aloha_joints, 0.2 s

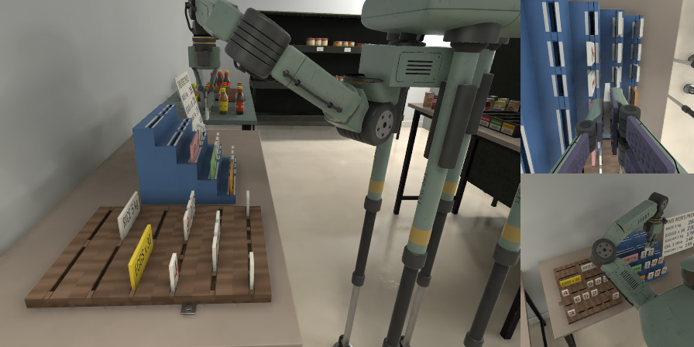R joints -34 117 73 100 60 101 16, 635 -177 225, -1 1 -100, -100 0 1, 5. Torso joints 597. Base. Camera 540 790 400, -6 -92 -38, -100 6 3
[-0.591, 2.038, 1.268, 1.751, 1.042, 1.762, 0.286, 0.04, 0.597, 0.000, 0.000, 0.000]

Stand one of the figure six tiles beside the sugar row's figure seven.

[-0.405, 2.015, 1.302, 1.613, 1.103, 1.796, 0.246, 0.00, 0.597, 0.000, 0.000, 0.000]
